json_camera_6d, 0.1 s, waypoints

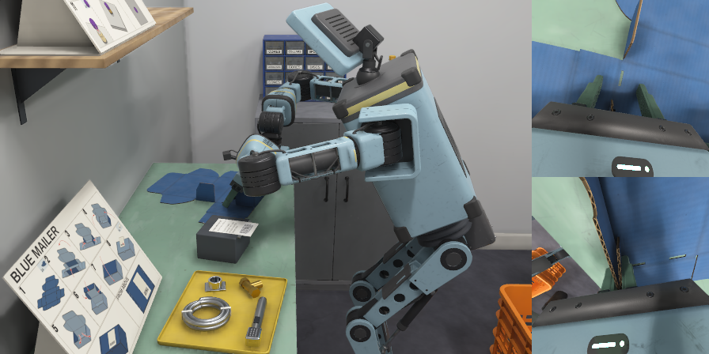R 21 10 1933, 1 92 39, -96 -11 28, 7. L -113 71 1793, -50 74 46, 29 -36 89, 60. Base. Camera 751, 0 -93 -37
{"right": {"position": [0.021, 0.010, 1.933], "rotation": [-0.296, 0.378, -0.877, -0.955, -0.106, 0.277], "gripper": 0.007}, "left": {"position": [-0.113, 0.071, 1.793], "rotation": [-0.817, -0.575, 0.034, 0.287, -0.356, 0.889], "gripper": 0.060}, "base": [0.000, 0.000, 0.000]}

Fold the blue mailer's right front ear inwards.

{"right": {"position": [0.015, 0.001, 1.936], "rotation": [-0.279, 0.367, -0.887, -0.960, -0.097, 0.262], "gripper": 0.046}, "left": {"position": [-0.113, 0.082, 1.799], "rotation": [-0.823, -0.567, 0.040, 0.288, -0.355, 0.889], "gripper": 0.060}, "base": [0.000, 0.000, 0.001]}
